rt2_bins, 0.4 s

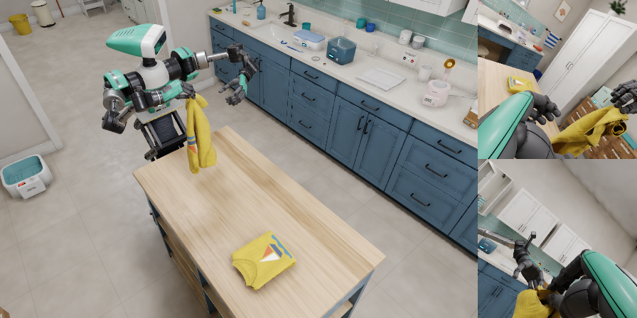R 572 -44 469, 8 74 -67, 7 67 74, 0, tips 15 37 124, 22 50 126, 5 51 126, -13 47 121, -28 49 109. L 573 124 398, -17 -94 -29, -98 18 0, 59, tips 15 -10 124, 21 -84 125, 4 -85 125, -12 -85 122, -27 -87 109. Base. Camera 1640 -553 1200, -59 41 -69, 60 80 -5

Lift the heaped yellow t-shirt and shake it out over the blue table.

0 127 127 128 127 128 146 255 128 128 128 128 128 128 128 128 128 128 128 128 128 128 128 127 124 130 129 127 124 96 128 128 128 128 128 128 128 128 128 128 128 128 128 128 128 128 128 128
